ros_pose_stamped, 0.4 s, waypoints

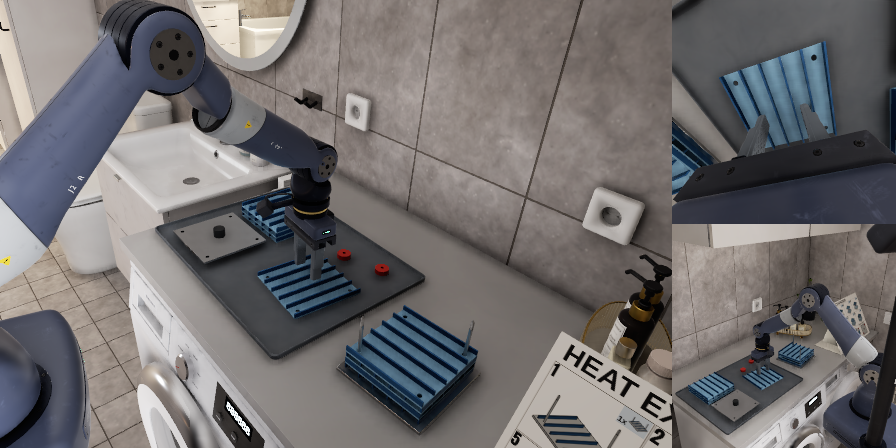R 583 159 53, -1 -1 -100, -11 99 -1, 48. Base. Camera 239 -547 618, 42 75 -51, 88 -47 5
pose: {position: {x: 0.5833, y: 0.1593, z: 0.0526}, orientation: {x: 0.056, y: -0.998, z: 0.003, w: 0.007}}
gripper: {position: 0.0477}
base: {forward: 0.0000, left: 0.0000, turn_left: 0.000}

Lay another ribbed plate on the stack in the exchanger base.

pose: {position: {x: 0.5853, y: 0.1595, z: 0.0203}, orientation: {x: 0.056, y: -0.998, z: 0.000, w: 0.002}}
